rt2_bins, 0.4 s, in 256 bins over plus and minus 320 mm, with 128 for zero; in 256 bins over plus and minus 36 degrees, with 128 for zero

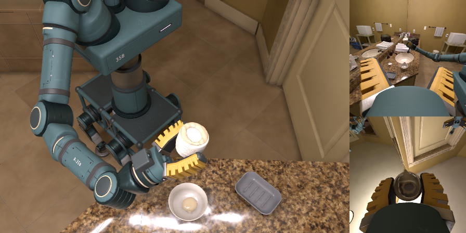R 652 -303 359, 38 75 54, -89 46 -1, 49. L 539 196 471, 18 -98 -7, -98 -18 -11, 87. Camera 834 -550 890, -39 42 -82, 72 70 2

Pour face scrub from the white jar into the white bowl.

0 128 128 107 128 128 128 139 128 128 128 128 128 128 1
